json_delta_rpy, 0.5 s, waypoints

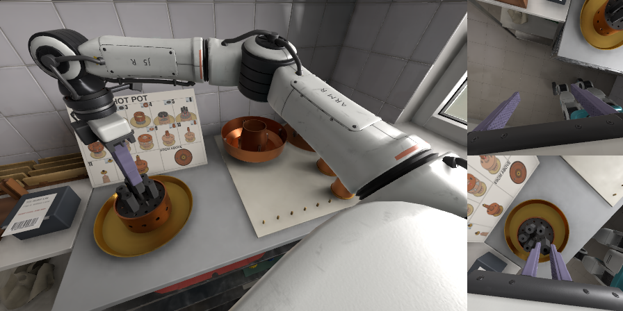R 522 -56 1053, -1 -1 -100, -99 -16 1, 23. L 331 290 1129, 0 0 -100, 0 -100 0, 128. Base. Head -40 40. Camera 136 -54 1367, 59 -49 -64, -64 -77 0

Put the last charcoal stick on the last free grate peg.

{"right": {"position": {"x": 0.0, "y": 0.0, "z": -45.0}, "rotation": {"roll": 0.4, "pitch": -0.5, "yaw": -0.4}, "grip": 0.00}}
